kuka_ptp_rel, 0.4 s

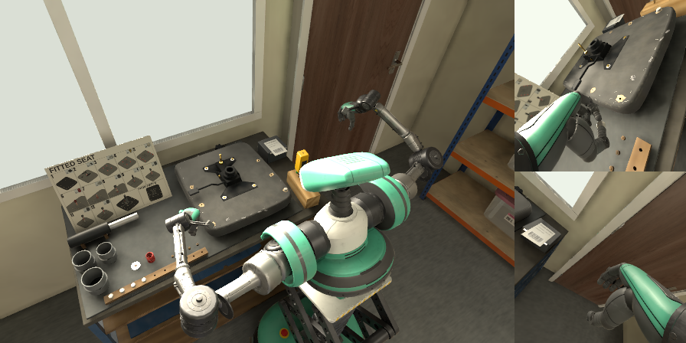R joints 92 84 -43 112 -106 93 -152, 496 -418 1055, 2 -14 -99, 99 -13 4, 55, tips 15 12 125, 21 82 126, 4 82 126, -13 83 122, -28 85 109. L joints 67 108 -58 121 114 -44 -29, 441 372 867, 4 -1 -100, -81 58 -4, 4, tips 18 -33 107, 19 -59 108, 6 -45 63, -10 -42 56, -22 -42 51. Torso joints 150. Base. Camera -296 558 1914, 60 -38 -71, -52 -85 2

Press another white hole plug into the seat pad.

R: GRIP(55.6)
L: PTP_REL {A1 -3.58, A2 -14.22, A3 10.37, A4 5.54, A5 -20.87, A6 -6.39, A7 26.05}
L: GRIP(0.0)
